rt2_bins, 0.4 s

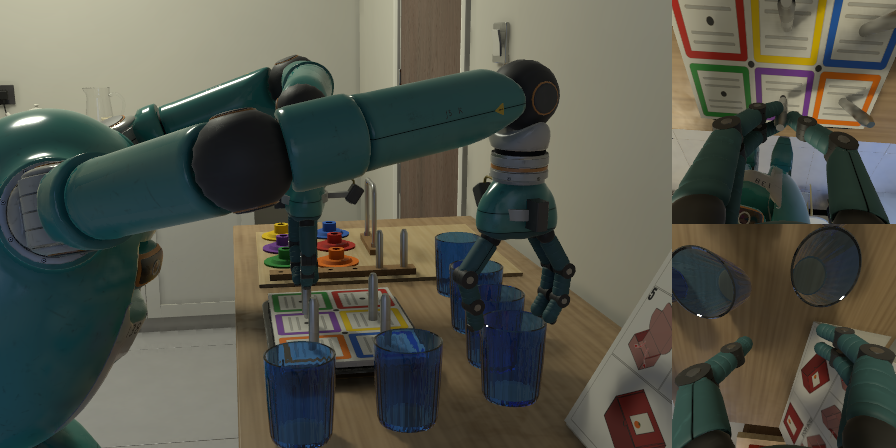R 586 -388 139, -1 3 -100, 97 25 0, 70, tips 0 -44 145, 12 43 146, -12 43 146. L 388 -92 102, 0 4 -100, 0 -100 -4, 2, tips 0 11 145, 12 -9 146, -12 -8 146. Base. Camera 294 -1209 436, 12 97 -22, 99 -13 -1

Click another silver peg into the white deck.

0 128 128 128 128 128 128 114 128 128 128 128 128 128 128 128 128 129 129 123 128 128 128 255 128 128 128 128 128 128 128 128 128 128 128 128
